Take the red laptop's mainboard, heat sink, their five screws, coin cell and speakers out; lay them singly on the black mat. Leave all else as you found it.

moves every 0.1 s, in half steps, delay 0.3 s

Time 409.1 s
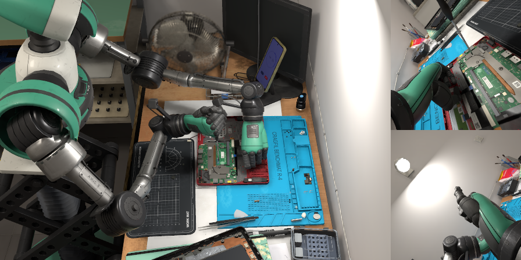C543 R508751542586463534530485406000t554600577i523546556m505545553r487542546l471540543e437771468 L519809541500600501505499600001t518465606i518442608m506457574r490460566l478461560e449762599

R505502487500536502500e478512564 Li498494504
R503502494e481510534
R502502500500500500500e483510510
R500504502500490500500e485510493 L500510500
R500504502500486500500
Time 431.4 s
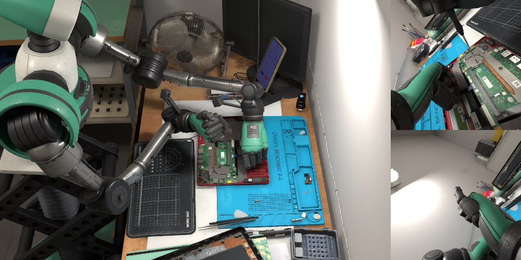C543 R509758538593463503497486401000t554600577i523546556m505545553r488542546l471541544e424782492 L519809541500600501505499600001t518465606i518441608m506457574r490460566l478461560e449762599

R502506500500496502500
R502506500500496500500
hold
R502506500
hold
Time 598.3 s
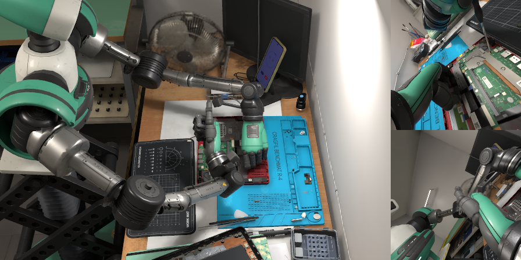C543 R476759538412465533541483590000t554600577i523547557m505545553r488542547l471541544e454742453 L519810541500600501505499600001t518465606i518441607m507456574r490460565l479461559e449762599

R502502496502486500500
Li499497504
hold
R500502500500500502500
hold
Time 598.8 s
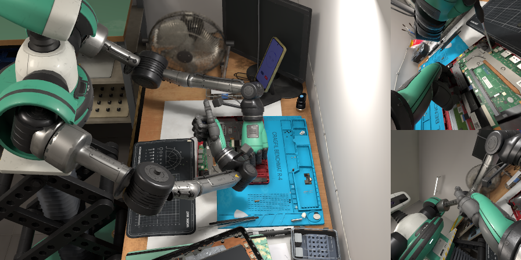C543 R476759535407466516523483596000t554600577i523546556m505545553r488542546l471540544e458742461 L519809541500600501505499600001t518465606i518441608m507457574r490460565l479461559e449762599

hold
R502494500 Li499496503
R502490502
R502490504500510500500
R503496508500520500500m500502499
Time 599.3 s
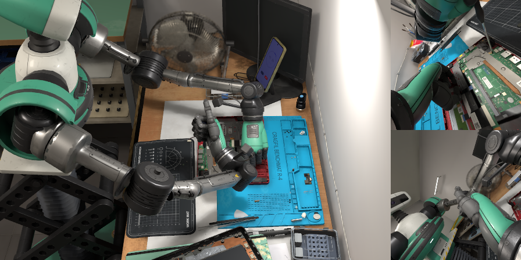C543 R476759535408465516523483596000t554600577i523546556m505545553r488542546l471540544e458742461 L519809541500600501505499600001t518465606i518441608m507457574r490460565l479461559e449762599

R503498510500536502500
R504498516500552502500
R506500521500570502500i500501500m500501500r500501502l500500502
R509498525500582502500
R512500523500590502500r500501501
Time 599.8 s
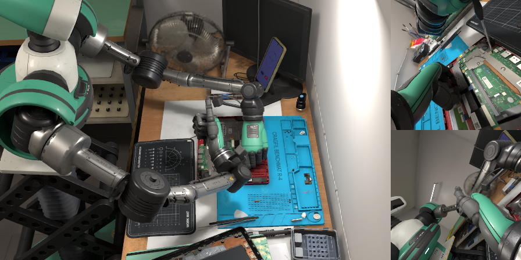C543 R477757539414465536544483588000t554600577i523546556m505544553r488542546l471540543e453741452 L519809541500600501505499600001t518465606i518441608m507457574r490460565l479461559e449762599

R516498520500592502500l500501501e420534442
R518500518500592502500i501502498m500502499r500501497l500501499e418550462
R520500518500590502500m500503499r500502497l500502497e414570484
R521500514500590502500e408590509
R523498510500590502500e407602537
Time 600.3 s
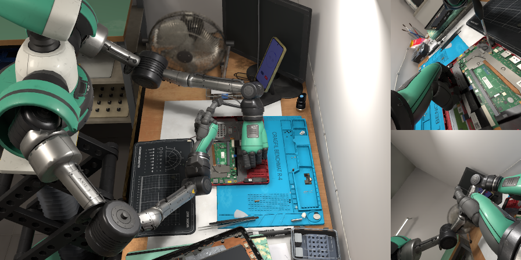C543 R482757546462463585592482534000t554600577i523546556m505544553r488542548l471540545e435749436 L519809541500600501505499600001t518465606i518441608m507457574r490460565l479461559e449762599

R524498504500592502500l500501499e410608563
R528500499502594502500e421604590
R527502493502594504500e433594611
R527502491500594504500e446578628
R525504487500594504500
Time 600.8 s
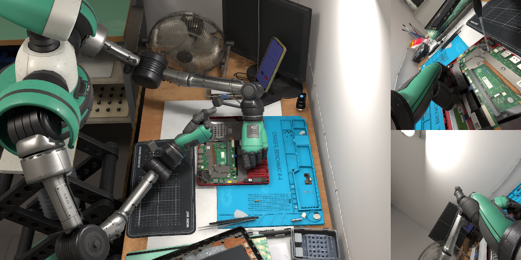C543 R490756549532462587590482459000t554600577i523546556m505545553r488542546l471541543e414772446 L519809541500600501505499600001t518465606i518441608m507457574r490460565l479461559e449762599

R522502484502594502500
R518502480502592502500
R516500478502590504500e508510640
R512502479502580504500e526496616
R508502481502566502500e545486584
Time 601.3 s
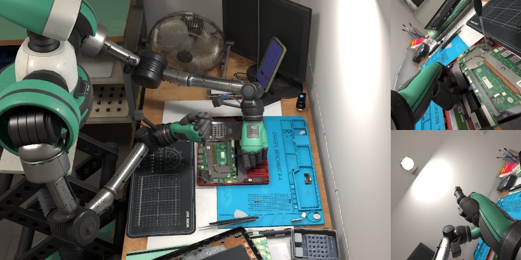C543 R498757543585463538534484408000t554600577i523546556m505545553r488542546l471541543e405786480 L519809541500600501505499600001t518465606i518441608m507457574r490460565l479461559e449762599

R505500487500548502500e549484549
R503498492500532500500e545486524
R502502498500512500500e528494501
R500504502500496500500i500502499m500502499
R500504504500486502500e502502478
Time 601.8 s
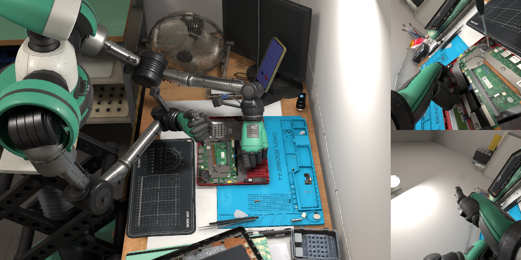C543 R499757537593463492485484402000t554600577i523546556m505545553r488542546l471541543e414784498 L519809541500600501505499600001t518465606i518441608m507457574r490460565l479461559e449762599

R500504504502486502500
R500502502500490500500
L500510502
hold
hold
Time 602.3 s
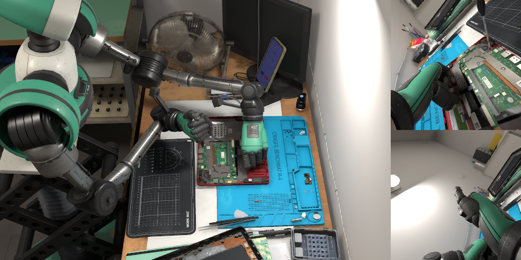C543 R499758538593464497491485402000t554600577i523546556m505544553r488542546l471541543e416784494 L519809541500600501505499600001t518465606i518441608m507457574r490460565l479461559e449762599

R502504502500498500500 L498512502
R502506504500494500500
R502506504500492500500
R502504502500492500500
R502504502500494500500
R500504502500494500500
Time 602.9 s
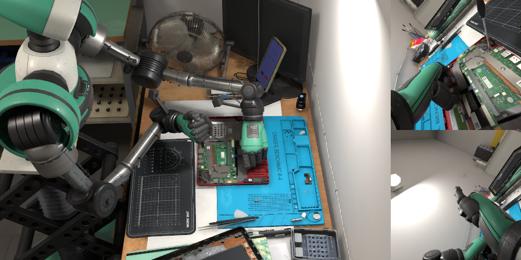C543 R499758539593463500494484401000t554600577i523546556m505544553r488542546l471541543e415784493 L519809541500600501505499600001t518465606i518441608m507457574r490460565l479461559e449762599

R500504502
R500506500500496500500i500501500m500501500r500501502l500500502
Ri500501499
hold
Ri500501499l500501501
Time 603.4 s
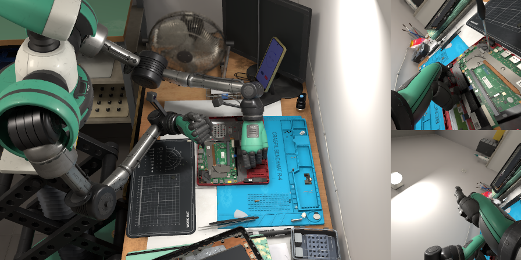C543 R499759539593463505499484401000t554600577i523546556m505544553r488542546l471540544e414785491 L519809541500600501505499600001t518465606i518441608m507457574r490460565l479461559e449762599

Ri500502499m500503499r499502497l499502497
R502504500
R504504500
R504504502500498498500l500501499
R502504504500492500500
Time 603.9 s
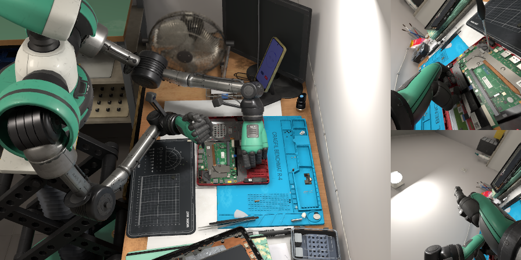C543 R499759539593464506501484401000t554600577i523546556m505545553r488542547l471541544e414785491 L519809541500600501505499600001t518465606i518441608m507457574r490460565l479461559e449762599

R500504504502482500500
R497502506502472498500
R495502509500464498500
R493504509500460498500
R493504509502458500500
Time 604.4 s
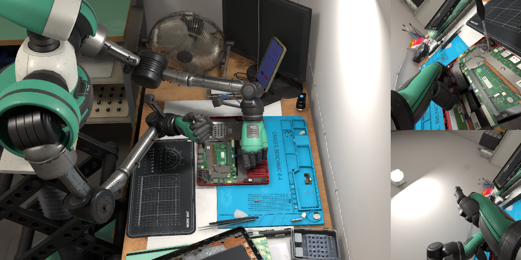C543 R499759541592464514509484402000t554600577i523546556m505545553r487542546l471541543e414785488 L519809541500600501505499600001t518465606i518441608m507457574r490460565l479461559e449762599

R491504507502458500500 Li499497502
R491504507500458498500
R491504507500458498500
R491504507500458498500 L500510502i499497503
R488504505502458500500
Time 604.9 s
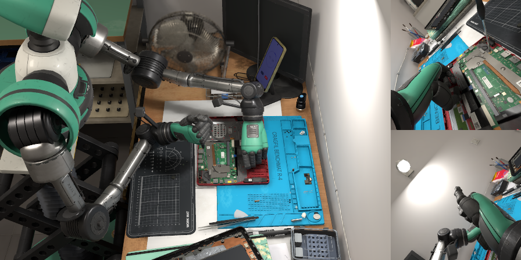C543 R497759544582464544542484410000t554600577i523546556m505545553r487542546l471541543e412784474 L519809541500600501505499600001t518465606i518441608m507457574r490460565l479461559e449762599

R488504505502458500500 L500512502
R488504503500456500500
R490506503500456498500
R490506503502458500500 Li499497503
R490504501500458500500
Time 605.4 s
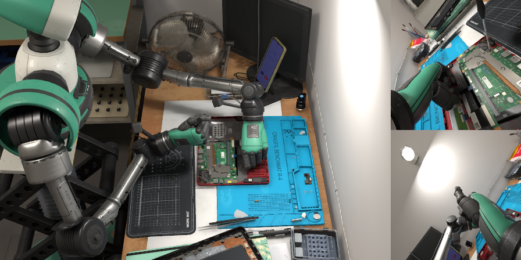C543 R493759547558464573573484434000t554600577i523546556m505545553r487542546l471541543e414777455 L519809541500600501505499600001t518465606i518441608m507457574r490460565l479461559e449761599

R488506499500458500500
R488504499500458500500
R490504499502458500500
R490504497502458500500
R494506497500466502500
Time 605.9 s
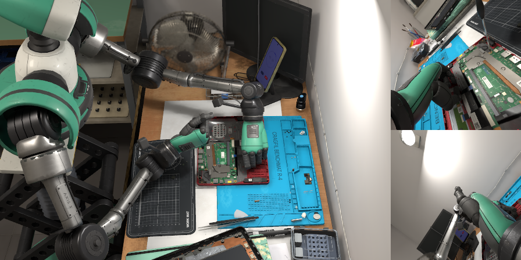C543 R489759547528464589592483464000t554600577i523546556m505545553r487542546l471541543e418768442 L519810541500600501505499600001t518465606i518441608m507457574r490460565l479461559e449761599

R496506498500474502500
R498504498
Li499497504
hold
hold
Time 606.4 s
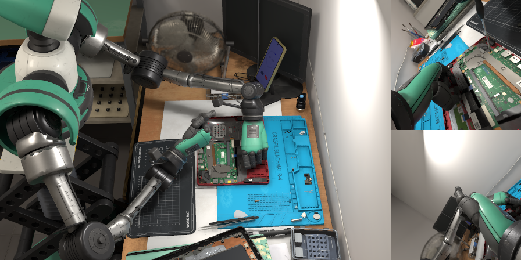C543 R486759547505464593598483488000t554600577i523546556m505545553r487542546l471541543e423760437 L519810541500600501505499600001t518465606i518441608m507457574r490460565l479461559e449761599

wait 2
R502506502500498502500 L500512502
R502504500500490502500
R500504498502482502500
R496504496502472500500
R491506495500464500500 Li499496503
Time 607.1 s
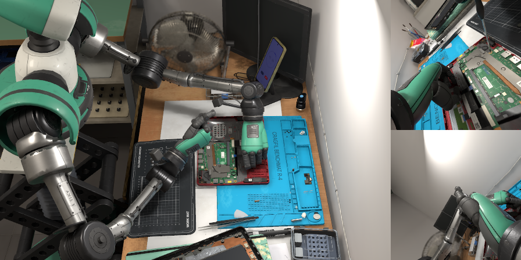C543 R485759547504464593598483489000t554600577i523546556m505545553r487542546l471541543e423760437 L519809541500600501505499600001t518465606i518442608m507457574r490460565l479461559e449761599

R493504493500460500500
R493504493500458502500
R493504493500458502500
R493504491500458500500
R495504490502458500500
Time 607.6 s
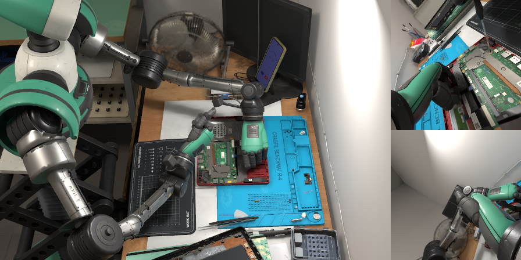C543 R482759546475464590596483520000t554600577i523546556m505545553r487542546l471541543e431751434 L519809541500600501505499600000t518465606i518442608m507457574r490460565l479461559e449761599

R495504490502458502500
R495504490500456502500
R495504490500456500500
R497504490500458500500 Li499495502
R499504490500458500500
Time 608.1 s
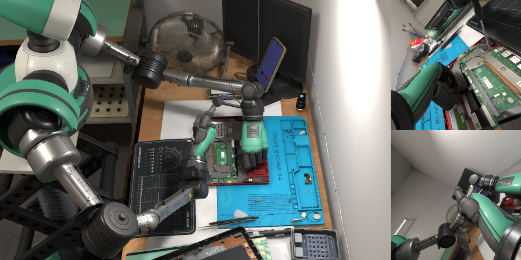C543 R479759543448464577585483549000t554600577i523547557m505545553r487542546l471541543e438746436 L519809541500600501505499600000t518465606i518442608m507457574r490460565l479461559e449761599

R499504490500456502500 Li499495503
R499504488502456502500
R499504488502458500500
R501504488500458500500
R501504490500456502500
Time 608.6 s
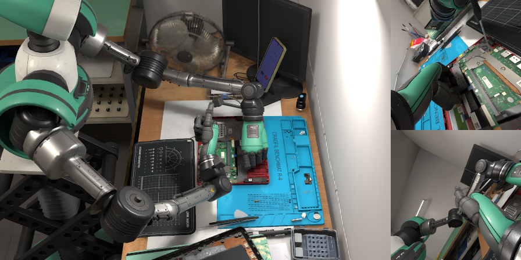C543 R477759539422464551559483579000t554600577i523547557m505545553r487542546l471540543e449742446 L519810541500600501505499600001t518465606i518441607m507456574r490460565l479461559e449761599

R503504490500458502500 Li499496504
R503504492502464502500
R501504492502474500500
R502504496500484502500
R502504498500494502500
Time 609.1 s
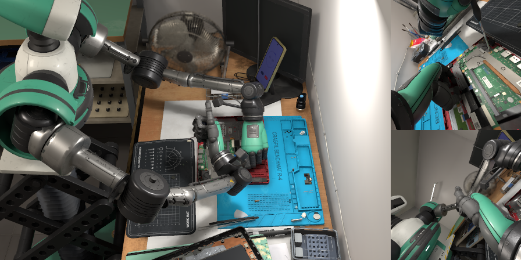C543 R477759535409465522529483594000t554600577i523547557m505545553r487542546l471540544e456742458 L519809541500600501505499600001t518465606i518441608m507456574r490460565l479461559e449761599

hold
hold
R502494500
R502488502
R502488504500508502500
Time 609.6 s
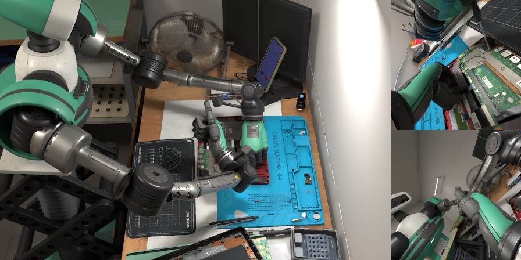C543 R476759534408465516523483596000t554600577i523547557m505545553r487542546l471540544e458742460 L519809541500600501505499600001t518465606i518441608m507456574r490460565l479461559e449761599

R501496506500520502500m500502499
R501500512502536502500 Li498496504
R502500518502552500500
R506498523500570500500i500501500m500501500r500501502l500500502
R509498525500582502500i500501499
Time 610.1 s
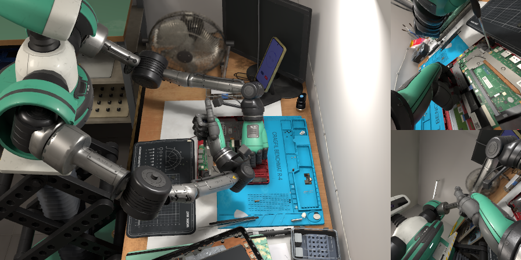C543 R477757536411464528536483592000t554600577i523546556m505545553r487542546l471540543e455742455 L519809541500600501505499600001t518465606i518441608m507457574r490460565l479461559e449761599

R513500525500588502500r500501501
R516500522500590502500r500501500l500501501e422532443
R520498520500592502500i500502498m500502498r500502497l500501499e420548462
R520498520500592504500m500503498l500502497e414568484
R522500516500590504500
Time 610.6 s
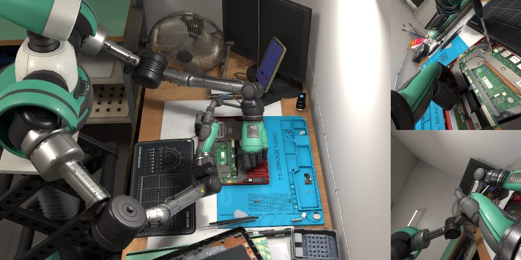C543 R480757544443463573582482555000t554600577i523546556m505544554r487542548l471540545e443745440 L519809541500600501505499600001t518465606i518441608m507457574r490460565l479461559e449761599

R523500512500590502500
R525500506500592502500e410610565
R526500499502592502500e419604591
R528502495502594504500e431594611
R527502491500594504500e445580632
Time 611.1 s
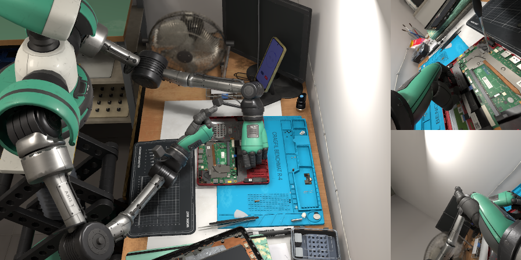C543 R488756549518462591595482474000t554600577i522546556m505545553r488542546l471541543e417768442 L519809541500600501505499600001t518465606i518441608m507457574r490460565l479461559e449761599

R525502489500594504500e460564643
R523502486502594504500e477544649 Li499495503
R518502482502594502500
R516502478502590502500
R512502479502580502500e524496618
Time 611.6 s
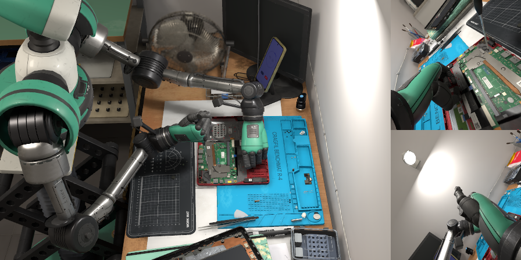C543 R496756546573462557555483418000t554600577i522546556m505545553r488542546l471541543e406784465 L519809541500600501505499600001t518465606i518441608m507457574r490460565l479461559e449762599

R508500481502566502500e545486584
R505500487500548502500e551484549
R503500492500532502500e545486526
R502502498500512502500e530492501 L498510502
R502502502502496500500m500502499 Li498495503
